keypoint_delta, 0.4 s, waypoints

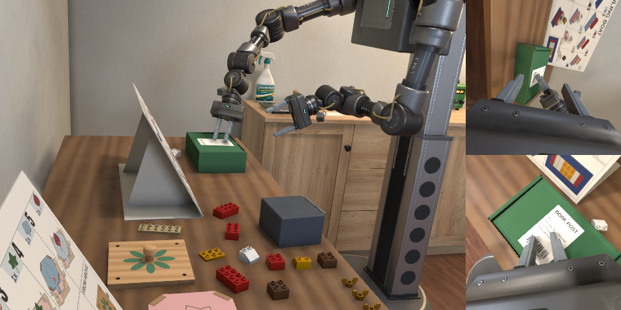R -9 416 1535, -20 84 -50, -96 -7 26, 27. L 161 343 1511, -87 42 -24, -41 -91 -11, 77. Base. Camera 502, 2 30 96, 100 -8 0

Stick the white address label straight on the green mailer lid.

R516447533527503493473498508 L500500499500501501501501502 B500500500
